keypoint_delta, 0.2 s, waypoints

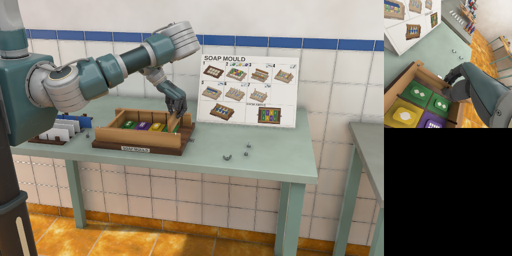R -68 559 1356, -3 100 0, 98 3 -20, 7, tips 15 35 125, 23 58 125, 7 57 126, -10 43 56, -22 42 51. Base. Camera 669, 0 42 91, 100 1 0

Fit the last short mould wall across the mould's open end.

R501502499506500499492499502t501512496i499495498m499493497r500499500l500500500 B500500500
